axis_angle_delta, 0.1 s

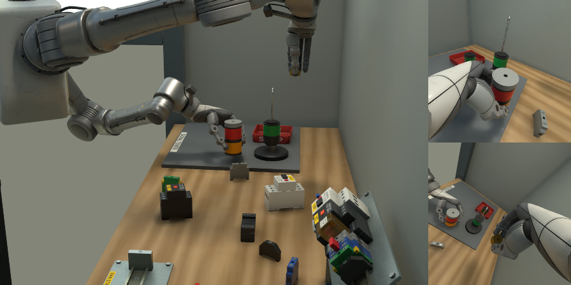R 688 -244 314, 0 0 -100, 55 84 1, 20, tips 15 31 134, 26 67 136, 7 68 135, -11 62 132. L 598 -70 71, 17 -67 -72, -97 -25 0, 43, tips 14 -21 134, 25 -79 135, 7 -82 135, -12 -76 132. Base. Camera -206 -1614 656, 41 85 -32, 90 -44 -1

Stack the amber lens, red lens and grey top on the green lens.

right position: 0.0 0.0 0.0; gripper: 0.5; thumb: 0.1 1.3 -0.4; index: -0.1 -0.9 -0.3; middle: 0.0 -0.3 -0.1
left position: 1.2 -0.1 4.6; rotation: 0.54 0.18 0.82 0.6; gripper: 2.8; thumb: 0.1 -1.7 -0.3; index: -0.1 0.9 -0.2; middle: 0.0 0.7 -0.1; ring: 0.0 0.3 -0.1
base: 0.0 0.0 0.0
